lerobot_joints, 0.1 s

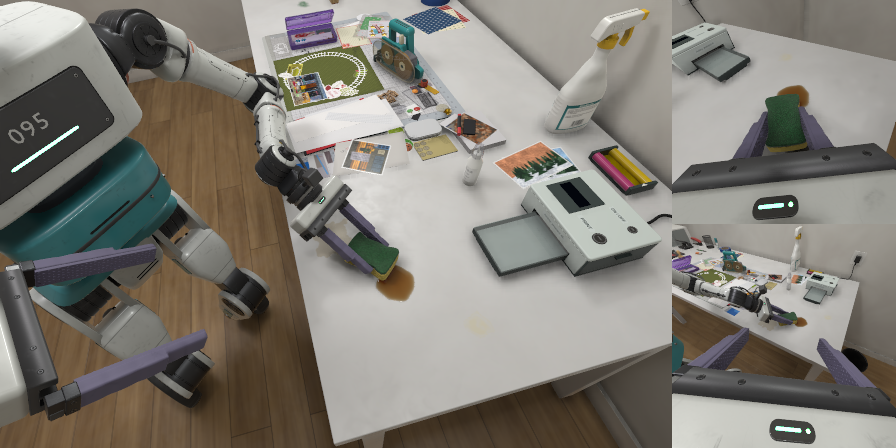R joints 49 53 -30 128 -84 67 -4, 410 -65 266, 25 80 -54, 93 -35 -9, 128. L joints 9 45 -35 123 1 -62 -127, 525 231 19, 82 -3 -58, -4 -100 0, 54. Torso joints 293. Camera 704 -105 635, -37 48 -80, 85 51 -9
{"right_j1.pos": 49.2, "right_j2.pos": 53.3, "right_j3.pos": -30.4, "right_j4.pos": 128.4, "right_j5.pos": -84.1, "right_j6.pos": 66.9, "right_j7.pos": -3.9, "right_grip.pos": 100, "left_j1.pos": 9.5, "left_j2.pos": 44.6, "left_j3.pos": -35.4, "left_j4.pos": 123.1, "left_j5.pos": 0.6, "left_j6.pos": -61.7, "left_j7.pos": -126.7, "left_grip.pos": 42, "t1.pos": 293.4}

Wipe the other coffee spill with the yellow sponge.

{"right_j1.pos": 49.1, "right_j2.pos": 53.3, "right_j3.pos": -30.5, "right_j4.pos": 128.3, "right_j5.pos": -84.1, "right_j6.pos": 66.8, "right_j7.pos": -4.1, "right_grip.pos": 100, "left_j1.pos": 14.9, "left_j2.pos": 44.2, "left_j3.pos": -35.0, "left_j4.pos": 115.7, "left_j5.pos": 6.8, "left_j6.pos": -57.8, "left_j7.pos": -131.3, "left_grip.pos": 41, "t1.pos": 294.1}
